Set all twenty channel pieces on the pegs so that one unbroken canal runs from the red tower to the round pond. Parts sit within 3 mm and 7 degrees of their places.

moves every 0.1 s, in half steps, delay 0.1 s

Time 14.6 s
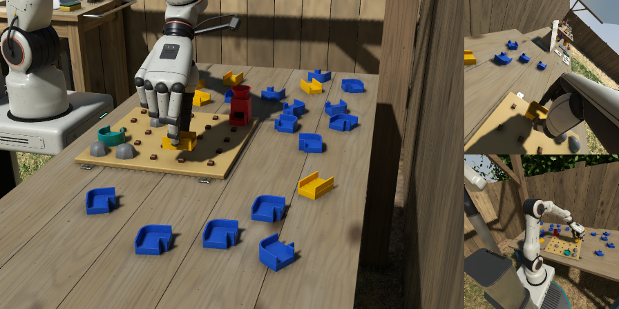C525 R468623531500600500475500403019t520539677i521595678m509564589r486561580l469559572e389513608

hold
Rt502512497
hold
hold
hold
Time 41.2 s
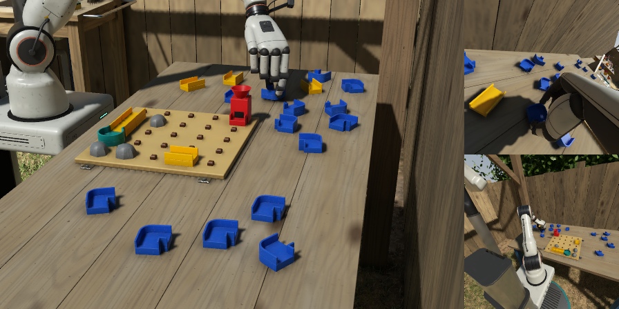C525 R524633638500600500528500404029t522531676i521601678m509562604r486558593l470556584e419529637

R486408463i501489498m500500495r500500496l501501496
R475410435500496500500t501511498m500500495r500500496l501501497
R466428410500494500500i501489498m500500496r500501496l501501497
R461448398500492500500m500500496r500501496l500501497
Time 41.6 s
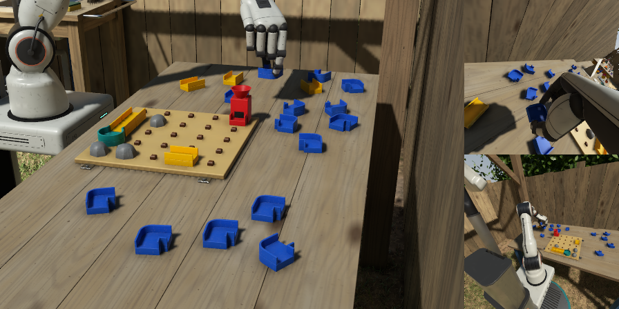C525 R520615628500600500531500405028t522532676i522600678m509562597r486558587l470557578e411522632

R459458392500492500500m500500496r500501496l500501497
R459468390498494500500m500500496r499501496l500501497
R458474388498494500500m500501496r499501496l500501497
R458482386498494502500
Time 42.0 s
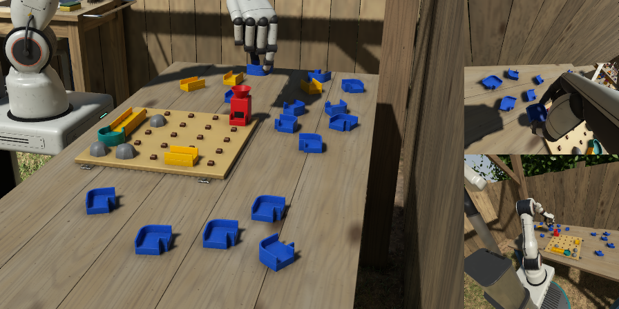C525 R510606602500600501537501407028t522532676i522600678m509562591r486559581l469559574e394514621

R458486386498496500500m500502498r500502498
R458492386498496500500
R456494384498494500500
R458500388498494500500
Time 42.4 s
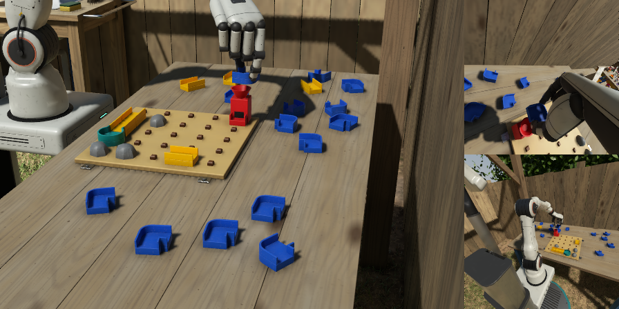C525 R501604576500600501542501409029t522532676i522600678m509564589r486561580l469559573e384511617

R458504388498494500500
R460510388496494500500
R458514386496494500500
R458524388498494500500
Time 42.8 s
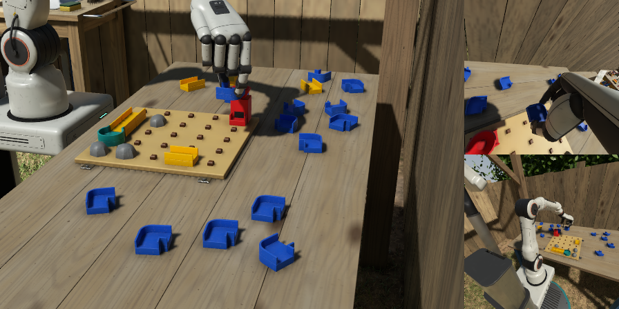C525 R492607552499600501547501411029t522532676i522600678m509564589r486561580l469559573e381511614

R461532392498496498500
R465546402498496498500
R468558414498496500500
R481556449496496500500
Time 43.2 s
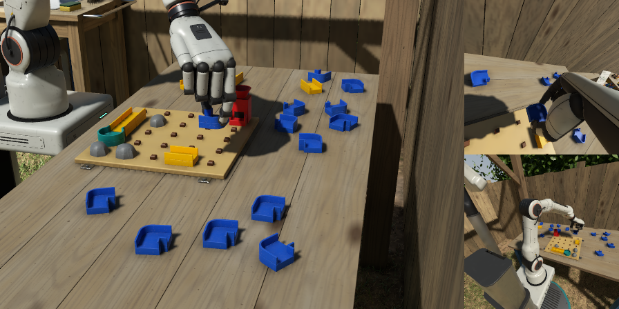C525 R484616530500600502550502414029t522532676i522600678m509564589r486561580l469559573e384512608

R493544480
R498522498
R500508502
hold
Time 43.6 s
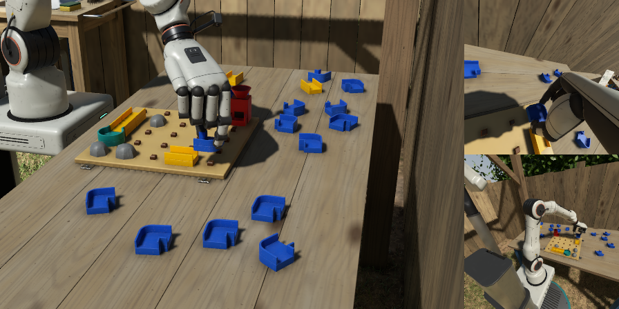C525 R483623527500600500551500414029t522532676i522600678m509564589r486561580l469559573e386512606

hold
hold
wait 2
R500498502
hold
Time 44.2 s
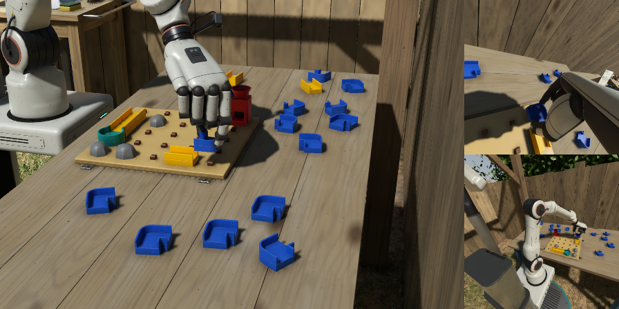C525 R483623527500600500551500414029t522532676i522600678m509564589r486561580l469559573e386512606

hold
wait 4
R498508500500498500500
R496516500500496500500
R496524500
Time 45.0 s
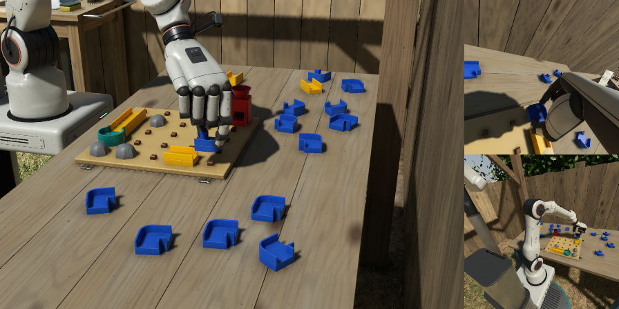C525 R484623528500600500551500414029t522532676i522600678m509564589r486561580l469559573e386512606

R496526500
R496528500
R498522502
R498516502
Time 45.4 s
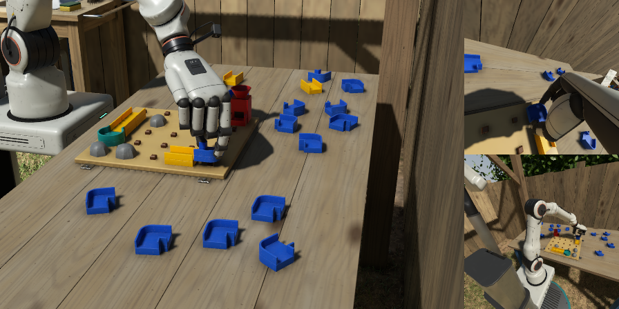C525 R483630527500600500552500415029t522532676i522600678m509564589r486561580l469559573e388513604

R498512500
hold
hold
hold
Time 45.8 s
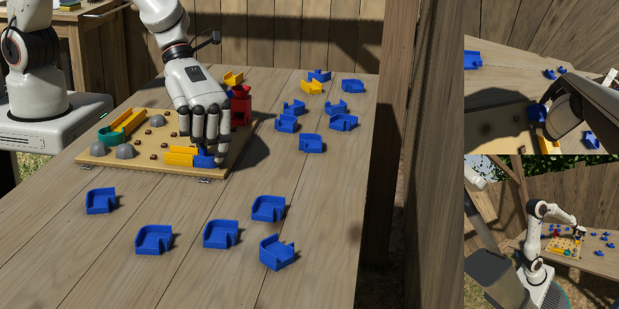C525 R483632528500600500552500415029t522532676i522600678m509564589r486561580l469559573e389514604

R498502502t501508499i501492499
Rt500503500i500497500
Rt500499500i500501500
R500500500t500499500
Rt500498500i500501500
R498494500t500497500i500502500
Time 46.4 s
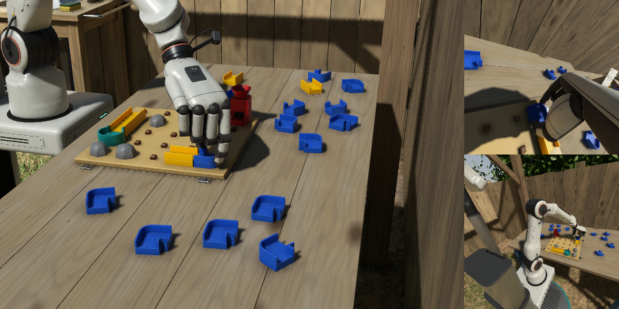C525 R483632528500600500552500415031t521530676i522602678m509564589r486561580l469559573e389514604

R498478500t500496500i500504500
R498460492m500500501r500500501l500500501
R504452454500498500500t500497500i500503500m500499507r500498506l500500504
R508454412i500502500m500497510r500498505l501497507
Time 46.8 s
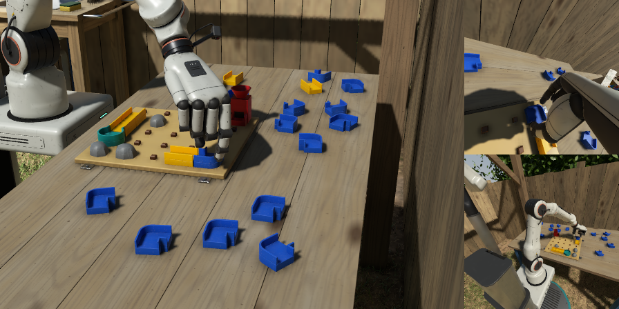C525 R483627526500600500553500415037t521526676i522606678m509564590r486560581l469559573e388513604

R510468384502498500500m500498511r500498509l501498505
R512480374500496500500m500500508l500499502
R512488372r500499506l500500502
R510492374498498498500m500500502l500500502
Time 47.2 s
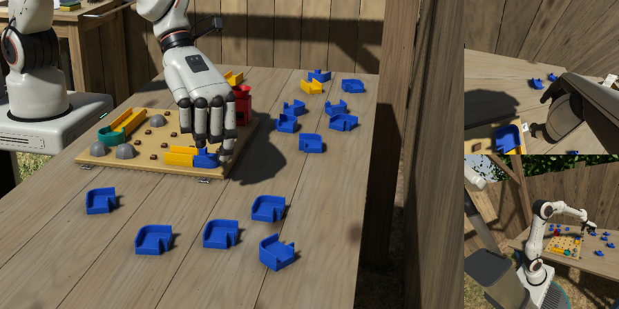C525 R486621504499600501555501416038t521525676i522607678m509562603r486557590l469557579e394517594

R510496372498498498500m500500501r500500502l500500502
R510500374496498498500m500500501r500500501l500500502
R512506376496498498500
R510514386496498498500l501500502
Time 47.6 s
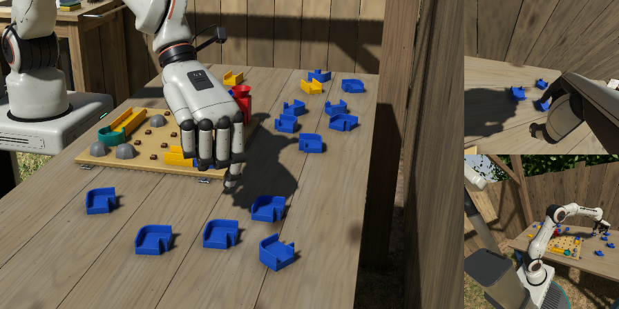C525 R488620476499600502556502417038t521525676i522608678m509562605r486557593l469557582e402528577

R506524426496498498500l501499501
R502528466l501499501
R500518492
Rl500499501
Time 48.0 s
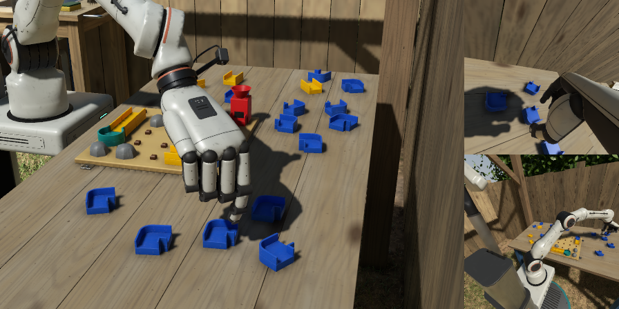C525 R490626459500600501558501419038t521525676i522608678m509562605r486557593l470556584e407541564

hold
hold
hold
R500508504t500499500i500501500
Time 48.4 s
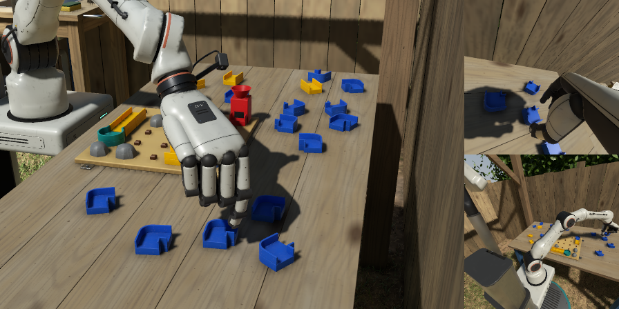C525 R490627459500600500558500418038t521525676i522608678m509562605r486557593l469555585e407541565

R502520504500498500500
R502530504
R500528502
R498522504
